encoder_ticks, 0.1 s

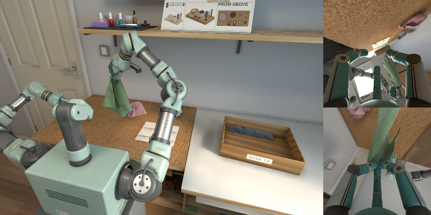R joints 125 9 -65 69 -106 107 66, 476 95 370, 30 57 -77, -90 43 -3, 2, tips 0 -8 145, 8 5 146, -7 5 145. L joints 98 81 -76 91 -68 98 2, 436 364 149, 22 -82 -53, 97 26 0, 49, tips 0 33 147, 28 -16 146, -28 -17 147. Torso joints 129. Base. Camera -332 -365 666, 85 22 -47, 25 -97 1
3471,2146,1314,2834,840,3267,2795,2,0,-8,145,8,5,146,-7,5,145,3165,2974,1182,3088,1279,3167,2073,49,0,33,147,28,-16,146,-28,-17,147,129,0,0,2048

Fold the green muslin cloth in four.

3494,2133,1308,2789,847,3283,2765,1,0,4,139,-9,-5,134,9,-5,134,3119,2976,1188,3140,1379,3025,2121,41,0,29,147,26,-15,146,-25,-14,147,129,0,0,2048
